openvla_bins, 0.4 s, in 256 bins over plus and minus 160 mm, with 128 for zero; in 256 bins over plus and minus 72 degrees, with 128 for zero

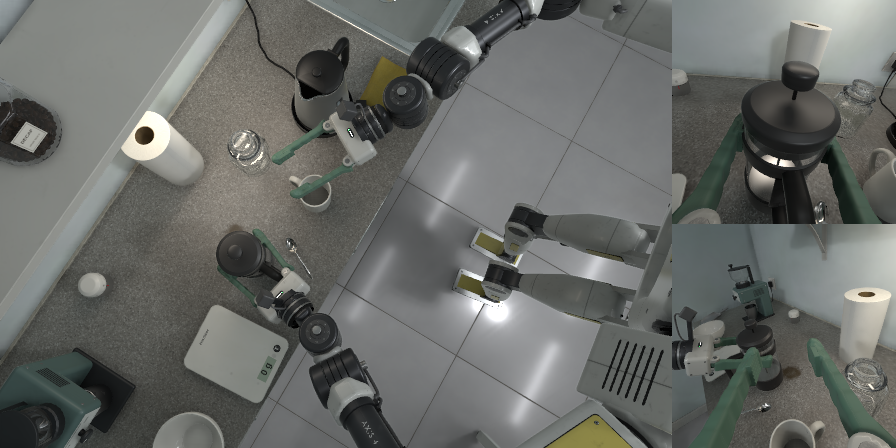R -87 -93 789, -85 49 19, -47 -87 13, 60. L -197 62 880, -68 -59 44, 69 -72 10, 88. Camera 1012, 0 -14 -99

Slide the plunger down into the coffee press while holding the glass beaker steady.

128 128 128 128 128 128 124 123 146 135 128 128 128 159
